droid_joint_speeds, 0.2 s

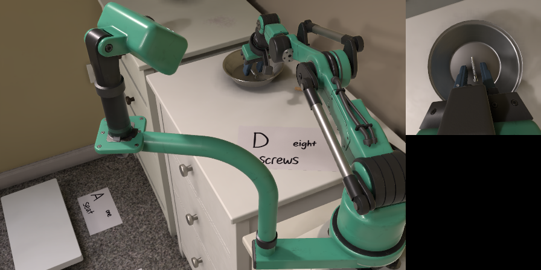R joints -14 76 111 3 65 -8, 539 141 20, 40 15 -90, 35 -94 0, 24. Camera -456 204 709, 74 5 -67, 2 -100 -6

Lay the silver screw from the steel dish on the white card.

[0.00, 0.01, 0.00, 0.00, 0.00, 0.00, 1.00]
